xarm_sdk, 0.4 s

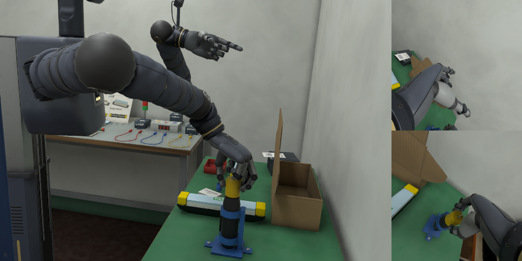R 513 -261 183, 0 0 -100, 96 -28 -1, 35, tips 16 22 124, 25 71 125, 7 72 125, -10 43 56, -22 42 51. L 502 -9 517, 56 -81 -14, -80 -58 17, 72, tips 15 12 123, 16 -105 124, 6 -43 75, -10 -40 66, -21 -39 60. Base. Camera 374 -1054 516, 5 97 -24, 100 -4 5
right.set_servo_cartesian([513.3, -260.6, 182.6, -179.7, -0.1, 74.0])
right.set_gripper_position(307)
right.move_thumb(15.5, 21.7, 124.1)
right.move_index(24.7, 70.5, 124.9)
right.move_middle(6.6, 72.2, 125.2)
right.move_ring(-10.0, 43.3, 55.7)
right.move_little(-22.1, 42.1, 51.0)
left.set_servo_cartesian([501.6, -9.2, 517.2, 128.7, -77.5, -3.4])
left.set_gripper_position(634)
left.move_thumb(15.1, 12.3, 123.0)
left.move_index(15.5, -105.5, 123.8)
left.move_middle(6.1, -43.1, 74.9)
left.move_ring(-10.1, -40.4, 65.9)
left.move_little(-21.4, -39.4, 60.0)
base.move(0.0, 0.0, 0.0)

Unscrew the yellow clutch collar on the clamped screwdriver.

right.set_servo_cartesian([514.3, -260.5, 182.7, -179.8, 0.1, 28.8])
right.set_gripper_position(400)
right.move_thumb(14.8, 15.9, 124.1)
right.move_index(23.7, 76.6, 124.9)
right.move_middle(6.7, 76.7, 125.2)
right.move_ring(-9.9, 41.3, 62.9)
right.move_little(-21.5, 40.4, 55.2)
left.set_servo_cartesian([502.0, -9.0, 517.0, 128.6, -77.5, -3.3])
left.set_gripper_position(631)
left.move_thumb(15.0, 12.0, 123.1)
left.move_index(15.4, -105.6, 124.0)
left.move_middle(5.9, -43.4, 75.3)
left.move_ring(-10.0, -40.3, 66.5)
left.move_little(-21.2, -39.4, 60.0)
base.move(0.1, 0.0, 0.0)
